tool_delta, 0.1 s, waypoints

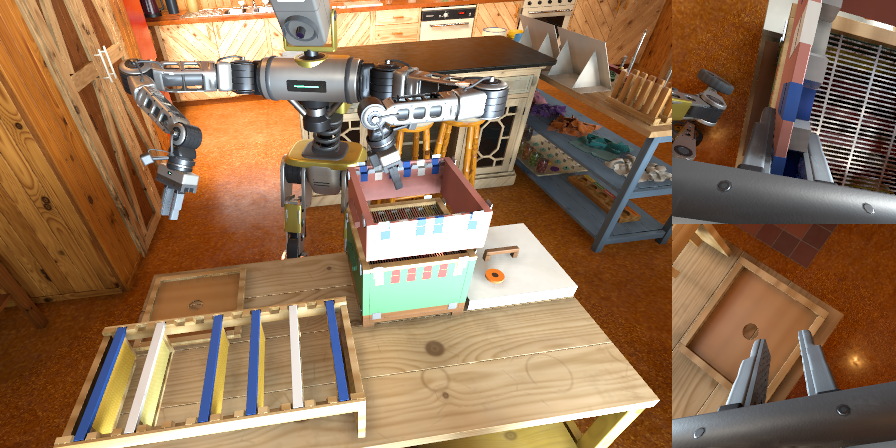R -467 573 803, -32 84 -44, -81 0 59, 28. L 141 534 856, 34 94 4, 13 -1 -99, 17. Base. Camera 821, -2 62 79, 100 4 0

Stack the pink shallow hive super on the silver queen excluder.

R500500500500499499500 L492494500497500499483 B500500500
